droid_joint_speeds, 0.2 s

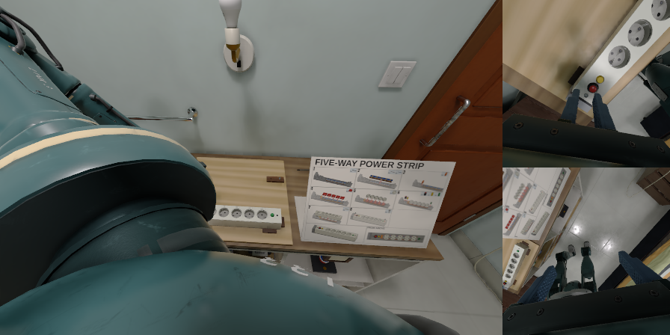R joints 134 48 -104 111 -57 98 -118, 367 -196 437, 0 0 -100, 0 -100 0, 110. L joints 21 119 -82 132 70 -30 5, 144 460 99, 0 0 -100, -37 -93 0, 24. Torso joints 450. Base. Head 47 45. Camera 84 59 601, 48 52 -70, 73 -68 0

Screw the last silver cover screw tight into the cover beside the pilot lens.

[0.01, 0.02, 0.00, 0.01, 0.00, 0.00, 0.00, 0.00, 0.14, -0.44, 0.71, -0.10, 0.28, -0.80, 0.56, 0.78, 0.000, 0.000, 0.000, 0.00, 0.00, 0.00]
